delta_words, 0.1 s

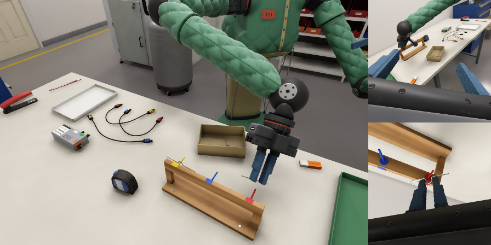R 156 449 339, -36 75 -56, 92 38 -8, 14. L 555 266 677, -96 16 -24, -16 40 90, 110. Camera 577, -3 62 78, 100 5 0

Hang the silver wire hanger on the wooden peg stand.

R left 3 down 5 near 6 tipnear 9 cw 11 tipright 7 close 5 L right 0 tipaway 0
